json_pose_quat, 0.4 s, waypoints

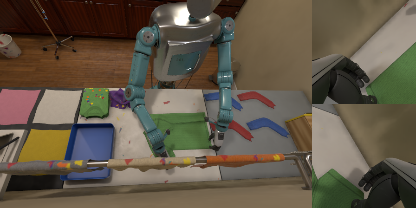R 650 -285 39, 0 0 -100, 98 22 0, 30, tips 15 24 124, 21 69 125, 4 70 126. L 643 36 40, 1 0 -100, -97 26 -1, 30, tips 15 -24 125, 21 -69 126, 4 -69 125. Base. Camera 685 -422 905, -41 21 -89, 29 95 9
{"right": {"position": [0.650, -0.285, 0.039], "rotation": [0.001, 0.625, 0.781, 0.000], "gripper": 0.030, "thumb": [0.015, 0.024, 0.124], "index": [0.021, 0.069, 0.125], "middle": [0.004, 0.070, 0.126]}, "left": {"position": [0.643, 0.036, 0.040], "rotation": [0.003, -0.609, 0.793, -0.001], "gripper": 0.030, "thumb": [0.015, -0.024, 0.125], "index": [0.021, -0.069, 0.126], "middle": [0.004, -0.069, 0.125]}, "base": [0.000, 0.000, 0.000]}

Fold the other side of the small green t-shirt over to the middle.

{"right": {"position": [0.657, -0.285, 0.017], "rotation": [0.001, 0.625, 0.781, 0.001], "index": [0.021, 0.070, 0.125], "middle": [0.004, 0.070, 0.125]}, "left": {"position": [0.649, 0.034, 0.017], "thumb": [0.015, -0.024, 0.124]}}
